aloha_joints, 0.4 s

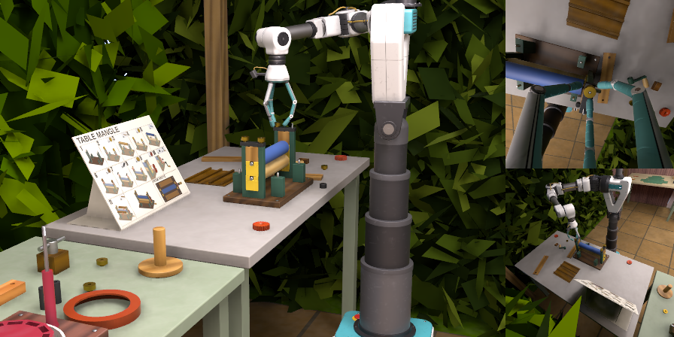R joints 87 61 -95 113 -94 84 -17, 425 -229 214, 0 0 -100, -36 -93 0, 36, tips 0 -24 199, 21 12 199, -21 12 200. Torso joints 474. Base. Camera -250 2086 634, 31 -92 -24, -95 -31 -1
[1.518, 1.070, -1.655, 1.976, -1.649, 1.460, -0.294, 0.21, 0.000, -0.024, 0.199, 0.021, 0.012, 0.199, -0.021, 0.012, 0.200, 0.474, 0.000, 0.000, 0.000]

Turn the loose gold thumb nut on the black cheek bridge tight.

[1.518, 1.072, -1.655, 1.977, -1.649, 1.460, -0.296, 0.12, 0.000, -0.016, 0.199, 0.015, 0.009, 0.199, -0.013, 0.008, 0.200, 0.474, 0.000, 0.000, 0.000]
